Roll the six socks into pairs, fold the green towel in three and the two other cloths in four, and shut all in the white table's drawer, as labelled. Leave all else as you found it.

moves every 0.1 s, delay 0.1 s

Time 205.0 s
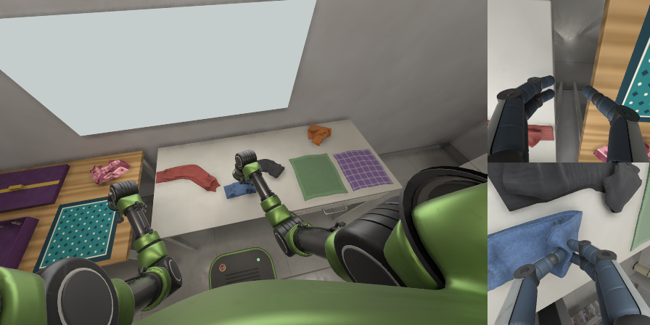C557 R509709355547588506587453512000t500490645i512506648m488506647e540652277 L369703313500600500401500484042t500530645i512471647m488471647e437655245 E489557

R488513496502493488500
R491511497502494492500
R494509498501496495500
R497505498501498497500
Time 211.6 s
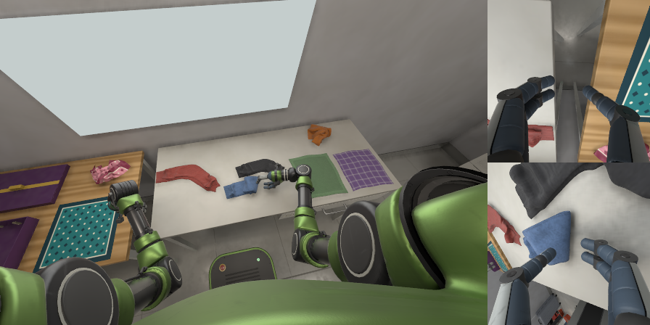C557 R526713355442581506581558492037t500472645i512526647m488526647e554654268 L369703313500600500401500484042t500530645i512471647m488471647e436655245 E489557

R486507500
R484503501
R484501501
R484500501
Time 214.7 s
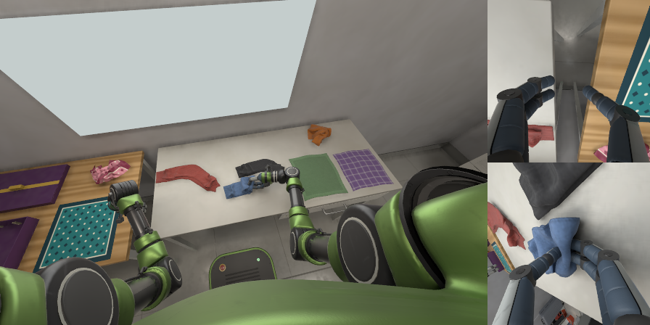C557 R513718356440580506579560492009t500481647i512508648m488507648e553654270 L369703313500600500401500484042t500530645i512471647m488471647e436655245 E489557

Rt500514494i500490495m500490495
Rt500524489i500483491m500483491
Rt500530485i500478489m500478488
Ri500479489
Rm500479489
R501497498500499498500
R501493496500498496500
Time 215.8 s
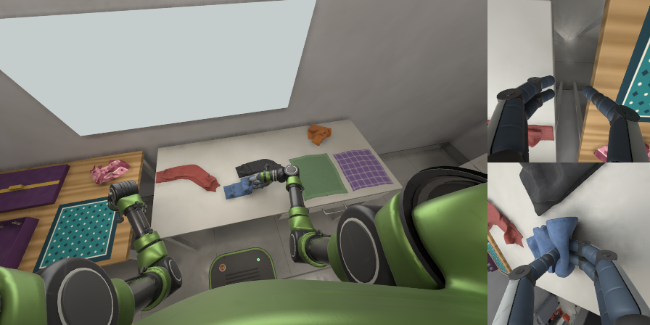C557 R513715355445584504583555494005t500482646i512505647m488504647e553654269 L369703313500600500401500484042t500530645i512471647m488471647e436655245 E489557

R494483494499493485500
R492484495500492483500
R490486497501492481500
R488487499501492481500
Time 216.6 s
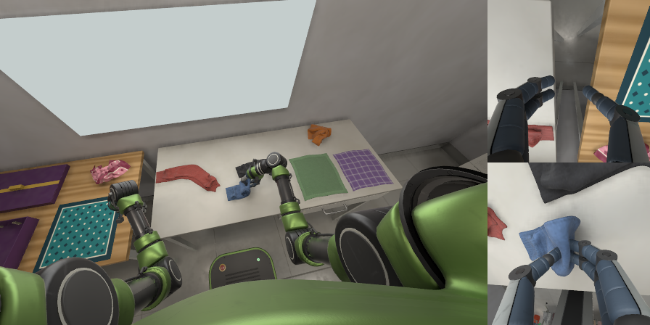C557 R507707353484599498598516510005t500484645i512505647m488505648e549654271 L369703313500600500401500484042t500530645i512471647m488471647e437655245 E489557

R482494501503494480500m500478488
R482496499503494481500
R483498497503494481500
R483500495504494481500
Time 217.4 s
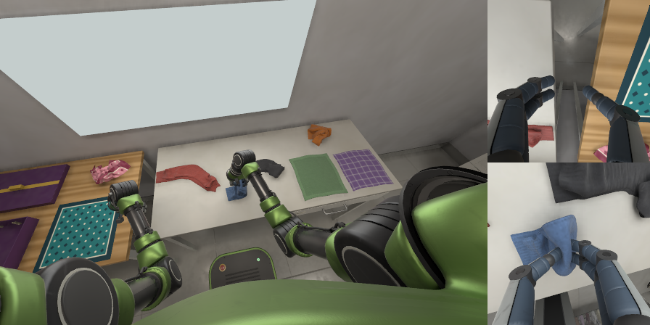C557 R497706352527596506594473522004t500484645i512506647m488506648e541652277 L369703313500600500401500484042t500530645i512471647m488471647e437655245 E489557

R485508492505494483500
R486509493505494485500
R487510493504494487500
R489511494504494489500
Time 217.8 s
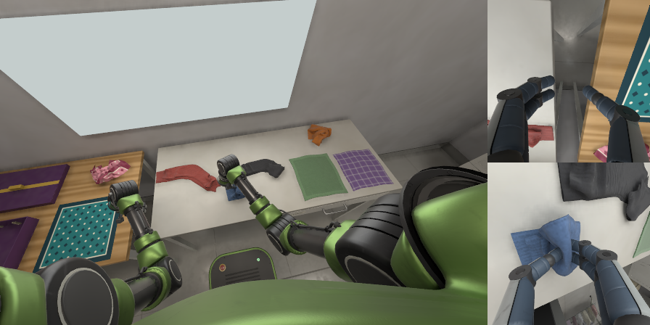C557 R492708350545588514584453526004t500485645i512506647m488506648e535651278 L369703313500600500401500484042t500530645i512471647m488471647e437655245 E489557

R491509495503495492500
R494507496502497494500
hold
hold
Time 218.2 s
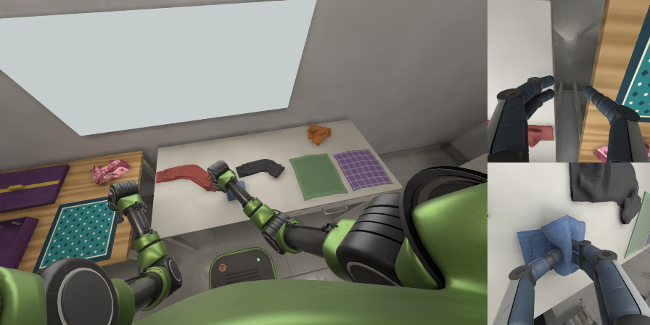C557 R489712348553582520577443529004t500485645i512506647m488506648e531650279 L369703313500600500401500484042t500530645i512471647m488471647e437655245 E489557

hold
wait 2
Rt500523489i500482490m500481489
Rt500512495i500494495m500493494
Rt500500499i500508499m500508498
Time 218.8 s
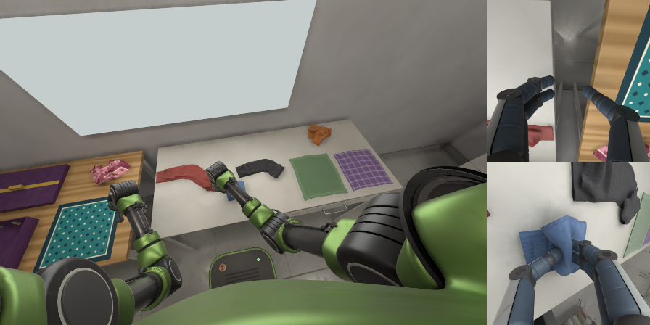C557 R488712348554582520576442529004t500485644i512506647m488506648e531650279 L369703313500600500401500484042t500530645i512471647m488471647e437655245 E489557

Rt500495501i500512499m500512499
Rt500494501i500511499m500512499
Rt500494502i500509500m500510500
Rt500498501i500504500m500503500
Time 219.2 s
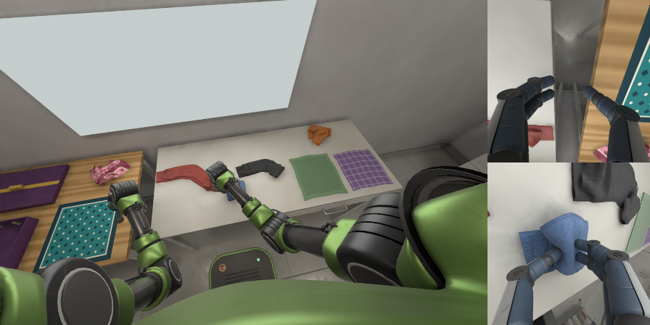C557 R488712348554582520576442529022t500480645i512519646m488519646e531650279 L369703313500600500401500484042t500530645i512471647m488471647e437655245 E489557

Ri500500501
Rt500503499i500498500m500498500
Rt500507498i500495499m500495499
Rt500509497i500493498m500493498
Rt500506498i500495499m500495499
Rt500502500i500498500m500498500
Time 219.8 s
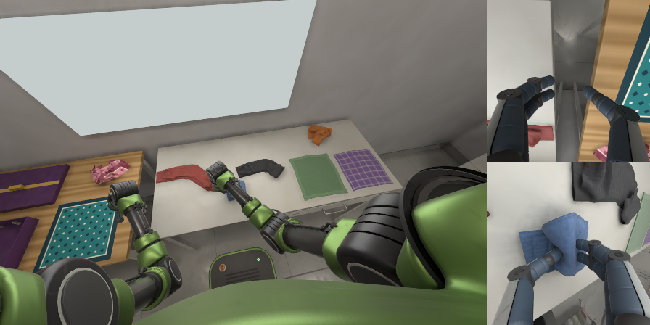C557 R488712348554582520576442529015t500485644i512517646m488517646e531650279 L369703313500600500401500484042t500530645i512471647m488471647e437655245 E489557

Rt500499500
Rt500499501
R499500499499500503500t500496501i500503500m500503500
R498500498498500506500t500489502i500510501m500510501
R496501498496500511500t500485501i500514501m500514501
R495501497495500514500t500487500
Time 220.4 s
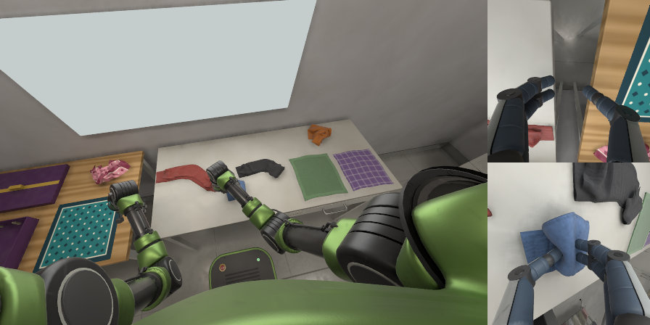C557 R488712348552583520577444530020t500481645i512519646m488519646e531650279 L369703313500600500401500484042t500530645i512471647m488471647e437655245 E489557

R495500497494500516500m500507500
R495500497494500516500
R496496497495500514500t500499500i500502500
R498493498495500513500
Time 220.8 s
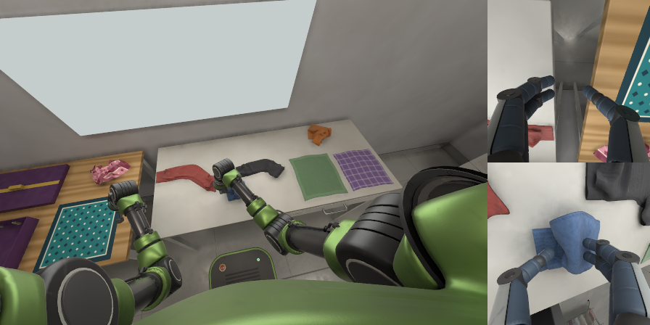C557 R485713347538591514585460533044t500469645i512529647m488530647e534651278 L369703313500600500401500484042t500530645i512471647m488471647e437655245 E489557

R499489499496500510500
R501488499497500509500
R502486500497500508500
R503486500497500509500
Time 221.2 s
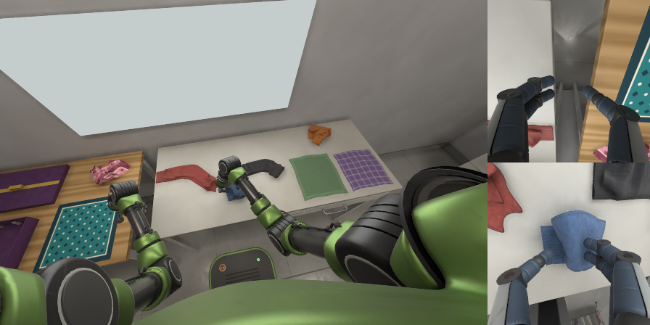C557 R484710347524596509590474535045t500468645i512531647m488530647e537652277 L369703313500600500401500484042t500530645i512471647m488471647e437655245 E489557

R504486501497500509500
R506487501497500509500
R508487502496500509500
R509488502496500510500
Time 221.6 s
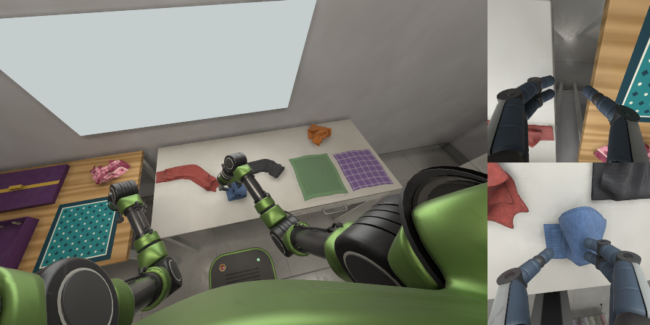C557 R485706347516599506592483535045t500468645i512531647m488530647e539652277 L369703313500600500401500484042t500530645i512471647m488471647e437655245 E489557

R511491503496500510500
R512494503496500511500
R513497504496500510500
R514498504496500510500
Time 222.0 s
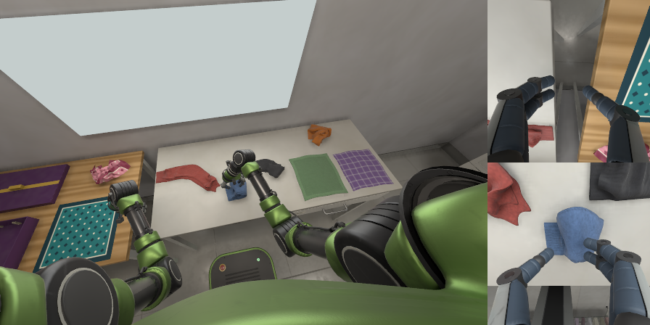C557 R488703348504600502593495536045t500468645i512531647m488530647e542652277 L369703313500600500401500484042t500530645i512471647m488471647e437655245 E489557

R514499505497500508500
R514499505497500507500
R514499505498500506500
R514499504498500505500
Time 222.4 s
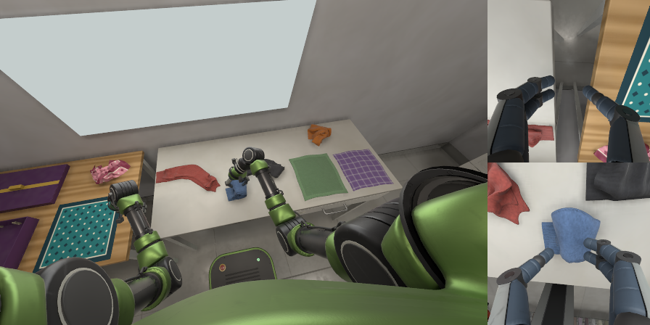C557 R492702350494600498593507536045t500468645i512531647m488530647e544653277 L369703313500600500401500484042t500530645i512471647m488471647e437655245 E489557

R514499504498500505500
R513499504498500504500
R511499503
R508499502499500502500
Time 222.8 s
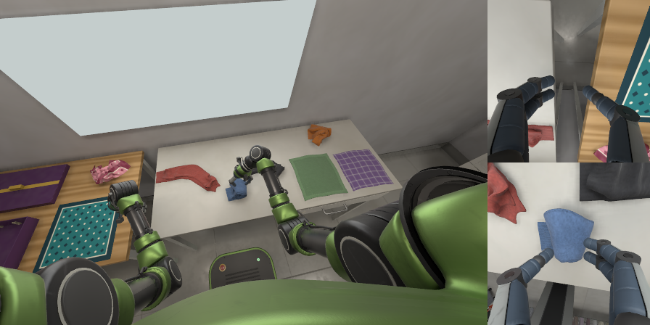C557 R496702351488599495593513535045t500468645i512531647m488530647e545653278 L369703313500600500401500484042t500530645i512471647m488471647e437655245 E489557

R505500501
hold
hold
hold
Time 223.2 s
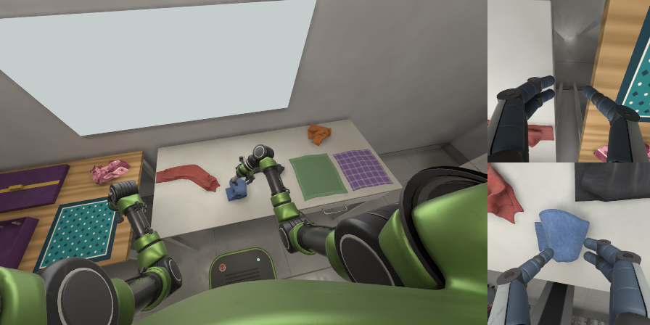C557 R498702352486599494592515535045t500468645i512531647m488530647e546652278 L369703313500600500401500484042t500530645i512471647m488471647e437655245 E489557

R504500499500502502500i500499500m500499500
R508500500499504504500t500504499i500496499m500497499
R513502500498506507500t500501500i500499500m500499500
R517503500497507509500t500504499i500497499m500497499
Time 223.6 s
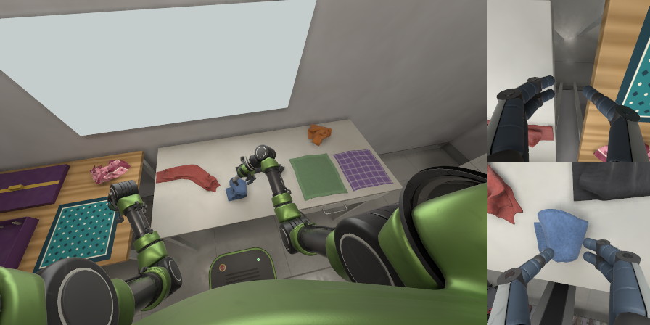C557 R500702352482598494593519532041t500470645i512528646m488529646e547653277 L369703313500600500401500484042t500530645i512471647m488471647e437655245 E489557

R519505500497509510500t500499500i500501500m500500501
R519506500497509511500
R518507500497510512500t500499501
R517509500497510513500
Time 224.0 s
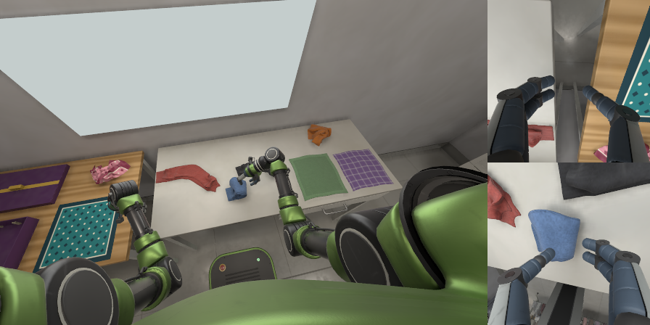C557 R505704353470595493592531522042t500470645i512529646m488529647e550653275 L369703313500600500401500484042t500530645i512471647m488471647e437655245 E489557

R516511499497509514500
R514513499498508515500
R510514499498506515500
R506516500498504515500m500500499
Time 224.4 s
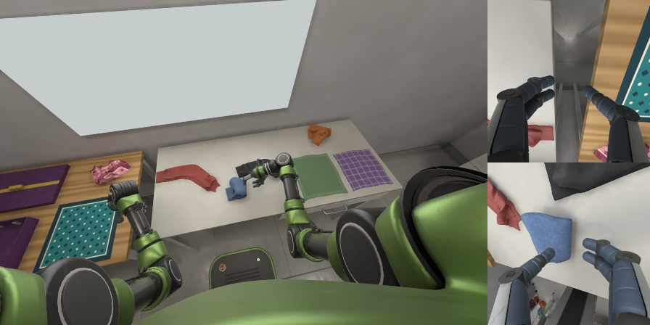C557 R509708353455589493588545513042t500470646i512529646m488529647e551654273 L369703313500600500401500484042t500530645i512471647m488471647e437655245 E489557

R502517499499502513500
R498517499499501511500
R493514498499500508500
R489511498
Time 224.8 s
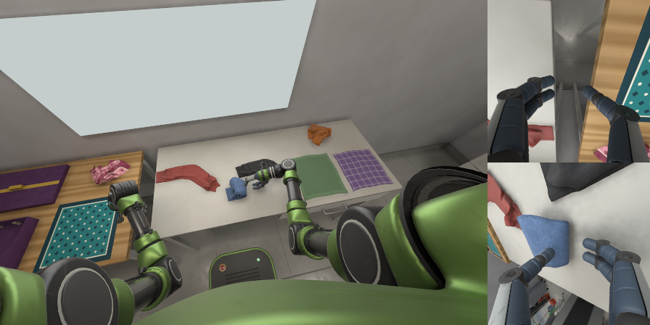C557 R509713352443582493581558509041t500470646i512529646m488529646e552653275 L369703313500600500401500484042t500530645i512471647m488471647e437655245 E489557

R486507497500500502500
R484503497
R483501497
R482500497
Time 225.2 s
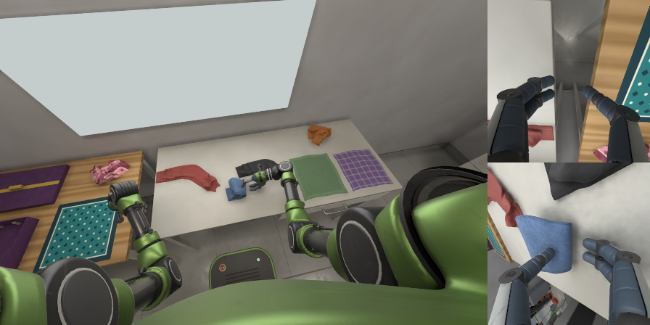C557 R504715352440580493579560509041t500470646i512529646m488529646e552653276 L369703313500600500401500484042t500530645i512471647m488471647e437655245 E489557

R483500497
R483499497
R486499497
R490499498
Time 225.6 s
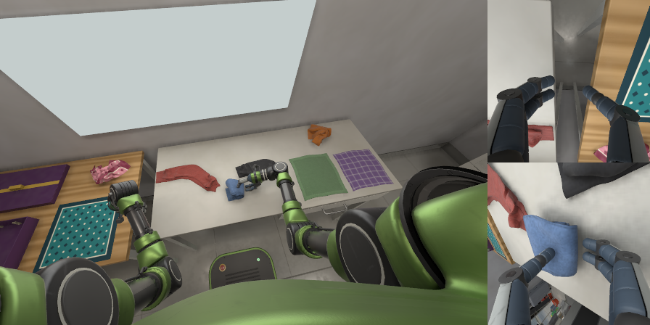C557 R499716351440580493579560509041t500470646i512529646m488529646e551653275 L369703313500600500401500484042t500530645i512471647m488471647e437655245 E489557

hold
R498500499
hold
hold
hold
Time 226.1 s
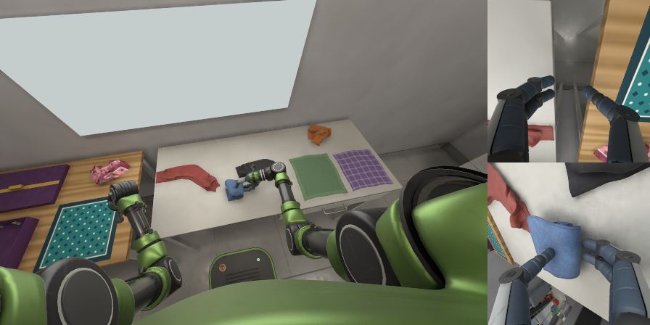C557 R497716351440580493579560509041t500470646i512529646m488529646e550653275 L369703313500600500401500484042t500530645i512471647m488471647e437655245 E489557

R499499499t500505500i500496500m500497500
R498499499m500496500
R498500499t500505500i500495500
R499501499t500505500i500495500m500496500
R500503499t500505500m500496500
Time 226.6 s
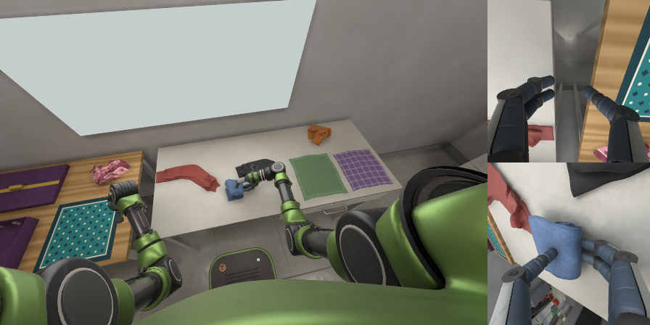C557 R496716351440580493579560509034t500475646i512526646m488526646e550653275 L369703313500600500401500484042t500530645i512471647m488471647e437655245 E489557

R500504499t500505500i500495500m500496500
R500505499t500505500i500495500m500496500
R500505499t500506499m500496500
R500504499i500495500m500496500
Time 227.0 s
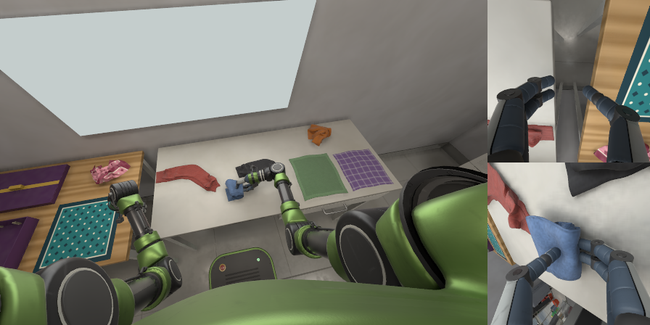C557 R496717351440580493579560509023t500480646i512520646m488521646e550653276 L369703313500600500401500484042t500530645i512471647m488471647e437655245 E489557

Rt500506499i500495500m500496500
Rt500505500i500496500m500496501
Ri500495500
Rt500500499i500495500m500496500
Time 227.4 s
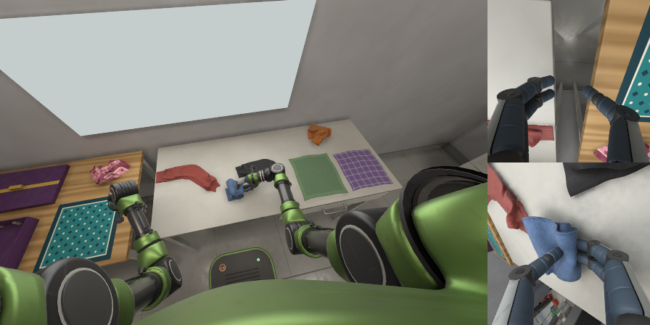C557 R496718351440580493579560509016t500483646i512516647m488517646e550653276 L369703313500600500401500484042t500530645i512471647m488471647e437655245 E489557

Rt500500499i500495500m500495500
Ri500494500m500494500
Rt500501500i500494500
Ri500494500m500494500
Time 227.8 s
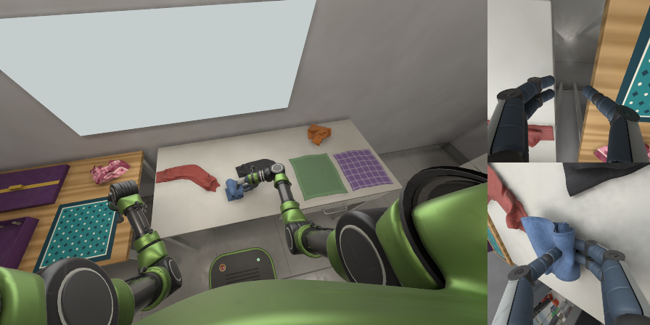C557 R496718351440580493579560509015t500481646i512513647m488514647e550653276 L369703313500600500401500484042t500530645i512471647m488471647e437655245 E489557

Ri500493499m500493499
Rt500502499i500492499m500493499
Ri500492499m500493499
Ri500492499m500493499
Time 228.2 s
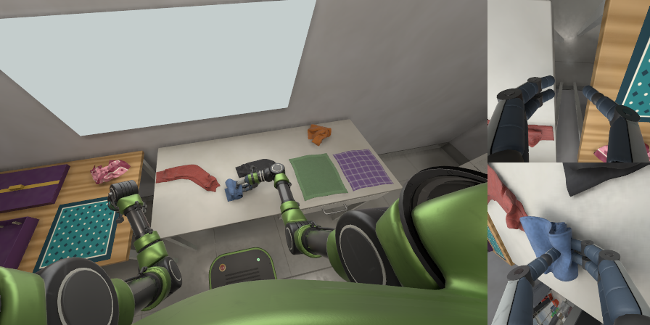C557 R496718351440580493579560509013t500479647i512509648m488509647e550653276 L369703313500600500401500484042t500530645i512471647m488471647e437655245 E489557

Rt500503499m500493499
Rt500504499i500496498m500497499
R500497500500500498500t500515495i500489494m500490495
R500494500501500494500t500525490i500482490m500483491
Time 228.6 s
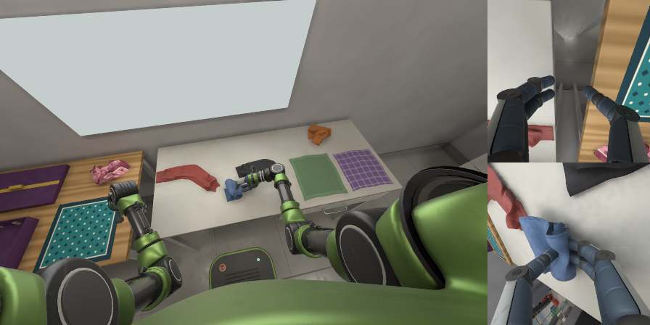C557 R496718351440580493579560509011t500477647i512505648m488506648e550653276 L369703313500600500401500484042t500530645i512471647m488471647e437655245 E489557

R500489499502500489500t500530486i500478488m500479488
R500485497502500483500m500480489
R500482496502500480500t500527487
R501480495503500479500
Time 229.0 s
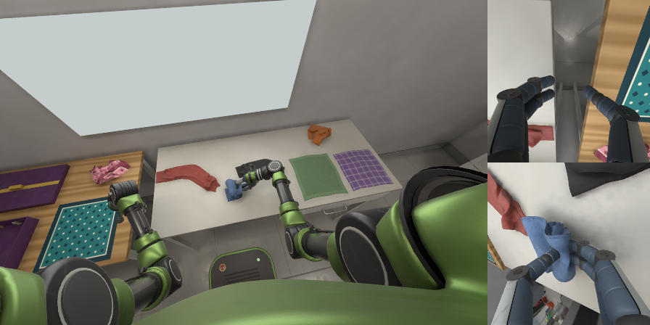C557 R496714350454589494588546510006t500480645i512503647m488505647e550654272 L369703313500600500401500484042t500530645i512471647m488471647e437655245 E489557

R505481495503500480500
R511483493502501482500
R516486493502501486500
R519489492501501489500
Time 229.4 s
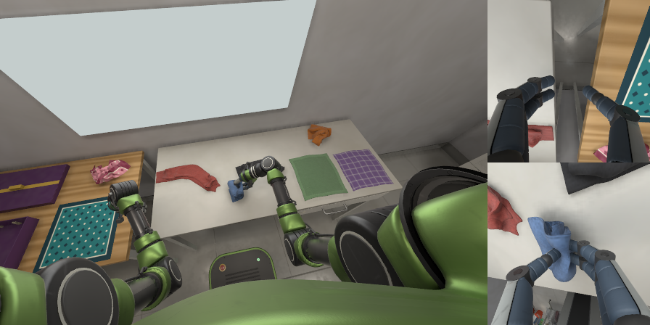C557 R498709349472596497595528511006t500481645i512504647m488505647e549654269 L369703313500600500401500484042t500530645i512471647m488471647e437655245 E489557

R521492492501501491500
R522493492501501492500
R522495492501501493500
R522497492500501494500
